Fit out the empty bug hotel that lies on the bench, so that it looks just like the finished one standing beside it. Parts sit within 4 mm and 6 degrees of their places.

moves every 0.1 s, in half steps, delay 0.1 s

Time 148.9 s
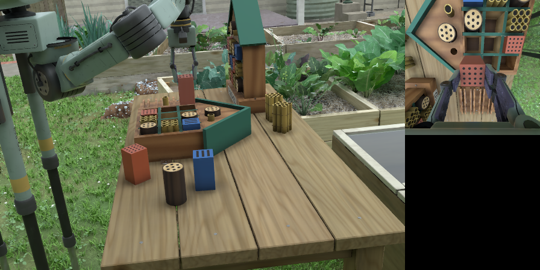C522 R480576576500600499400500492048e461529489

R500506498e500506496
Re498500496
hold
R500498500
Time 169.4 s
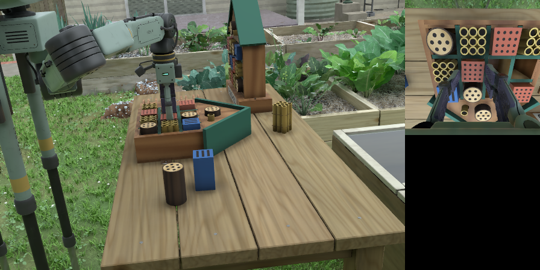C522 R467594545500600500492500600059e431533462

R500498500
R500488496
R500476486
R502468458500498500500
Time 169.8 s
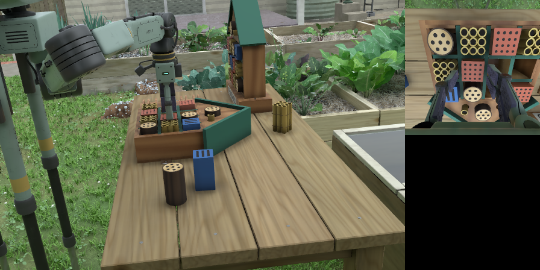C522 R467592544500600500492500600060e429533461

R506468428500496500500
R506476408500496500500e422524466
R506484398500494500500e416528468
R508490394498494500500e422532472
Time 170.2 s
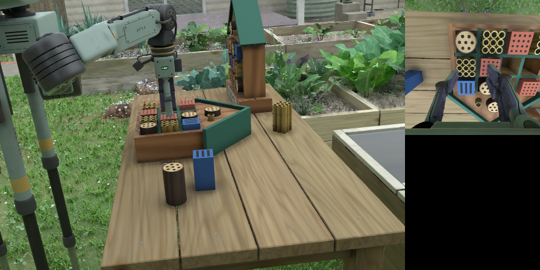C522 R468586531500600501490499599060e418536456

R508496394498494500500e422514482
R508498394498494500500e422496492
R506498392498494500500e432504494
R508500394498494500500e440498498
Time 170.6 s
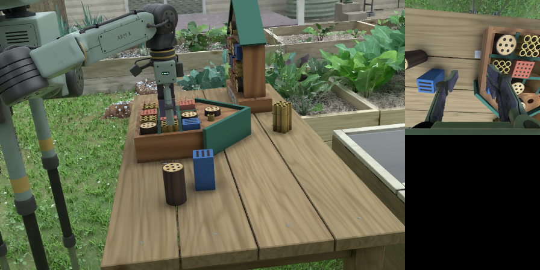C522 R470585508500600501485499599060e401540451

R508502392498494500500e446486504
R508502392498494500500e456496502
R508502394498494500500e468512498
R508504396498494500500e478520496
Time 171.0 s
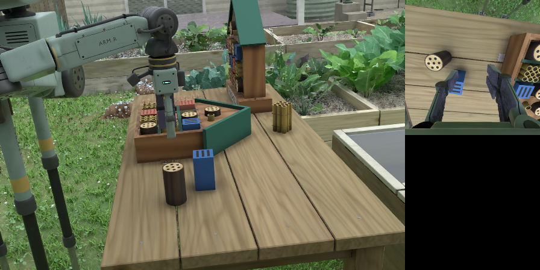C522 R472585482500600501480499598060e388541451

R508506404e482504500
R506510428498498500500e484480506
R504512454498498498500e490482506
R502514478498498498500e494496502
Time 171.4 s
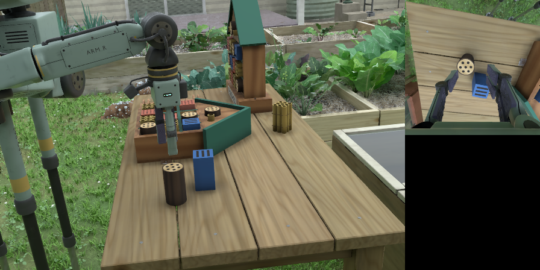C522 R473586465499600501478499597060e385541451

R502516494
R502510500
R500504500
hold
